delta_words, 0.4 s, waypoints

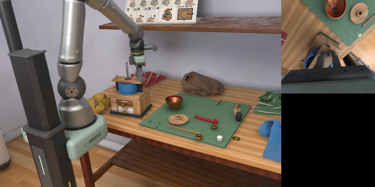R -41 454 1284, 0 100 0, 22 0 -98, 22. Base. Camera 649, -3 39 92, 100 8 0

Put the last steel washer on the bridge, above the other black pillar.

R up 22 near 2 cw 1 B500500500
